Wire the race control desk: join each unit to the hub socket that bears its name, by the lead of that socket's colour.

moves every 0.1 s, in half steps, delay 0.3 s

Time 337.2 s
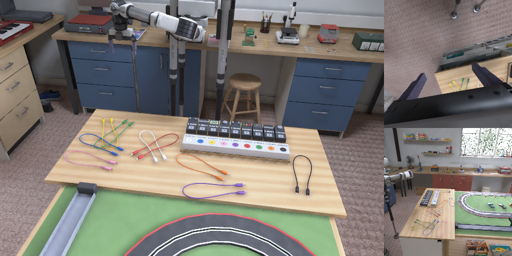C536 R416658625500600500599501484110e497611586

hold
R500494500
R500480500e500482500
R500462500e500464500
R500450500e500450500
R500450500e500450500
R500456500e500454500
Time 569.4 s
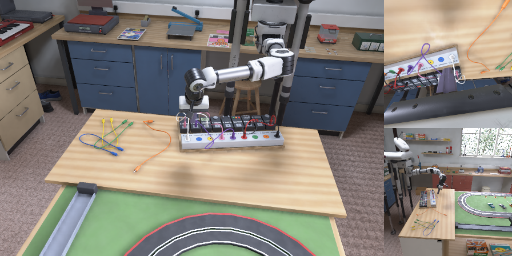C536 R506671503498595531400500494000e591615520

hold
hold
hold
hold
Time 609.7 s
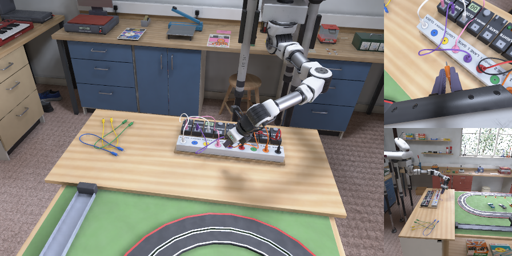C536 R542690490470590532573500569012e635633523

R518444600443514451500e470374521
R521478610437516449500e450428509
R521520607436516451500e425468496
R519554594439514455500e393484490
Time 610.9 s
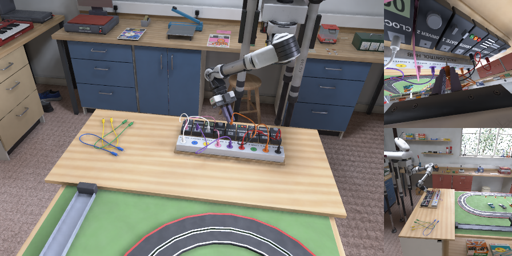C536 R552702532537570439585500552012e591610525

R500500500500500500500
hold
hold
hold
R500504500497500498500
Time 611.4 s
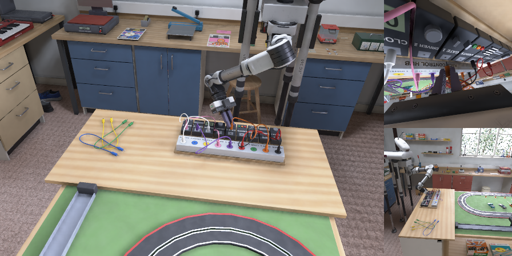C536 R552705532537570439585500552012e591613524

R500510500493500496500
R500512500493500496500
R497512501
R500512500
R500512500
R500512500
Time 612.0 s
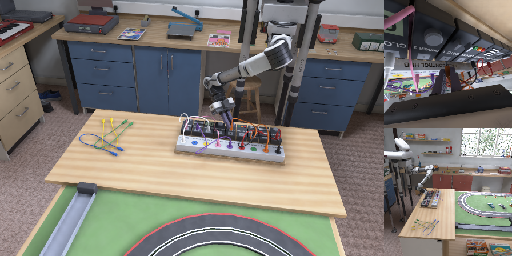C536 R552707532539566436585500552012e587615525

R500512500
hold
hold
hold
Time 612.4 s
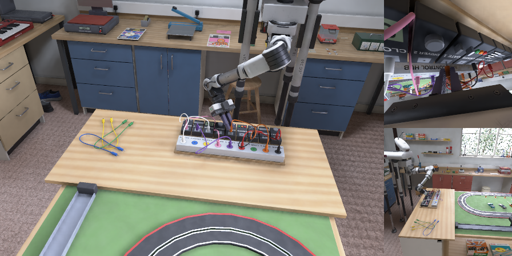C536 R552709533539566436585500552012e586616525

R500514500
R500524500
R500526500
R500528500
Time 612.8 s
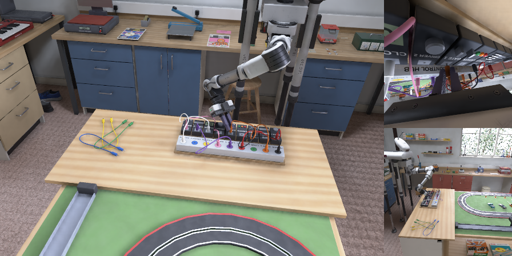C536 R552710533539566436585500552012e586617525

hold
R500520500
R500510500
R500500500
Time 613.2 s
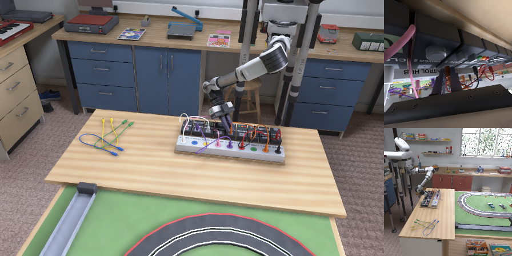C536 R552712532540564435585500552012e584619525

R500496500
hold
hold
R499496502500500500516
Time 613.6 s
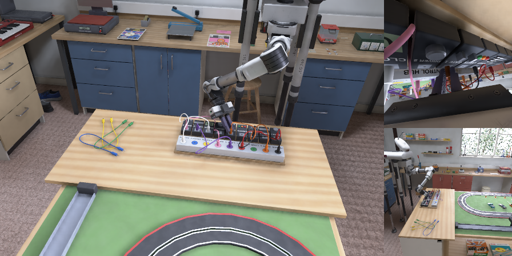C536 R552712532539566436585500552012e586618525

hold
hold
hold
R499496502
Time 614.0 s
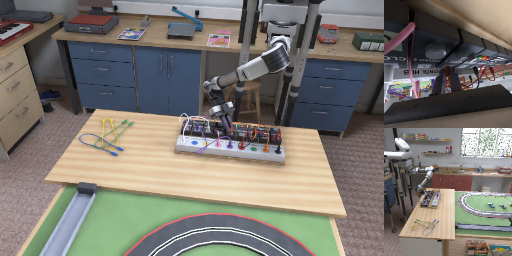C536 R552711532539567437585500552019e586618525

R495478508
R487454518503500502500
R474420524520500513500
R460396522539500524500
